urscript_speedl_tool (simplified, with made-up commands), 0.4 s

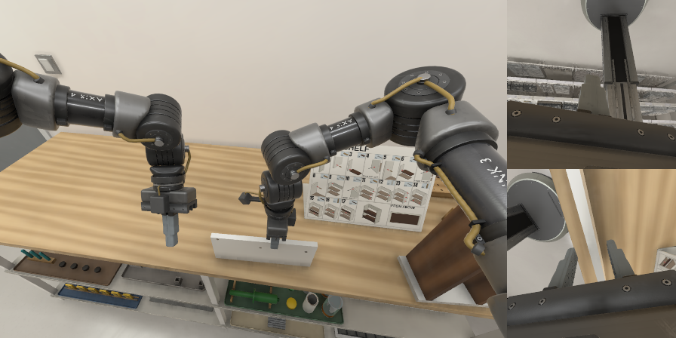R 59 539 317, 0 100 0, 10 0 100, 45. L -188 449 253, 1 82 -58, 98 -12 -16, 0. Base. Head -4 42. Camera 697, 0 67 74, 100 0 0

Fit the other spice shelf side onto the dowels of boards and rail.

right: speedl(in_tool([-0.001, 0.001, 0.020, 0.00, 0.00, 0.00]), a=5)
right: rq_move(150)
left: speedl(in_tool([0.000, 0.000, 0.000, 0.00, 0.00, 0.00]), a=5)
left: rq_move(254)
set_base([0.000, 0.000, 0.000])
set_head([0.00, 0.00])
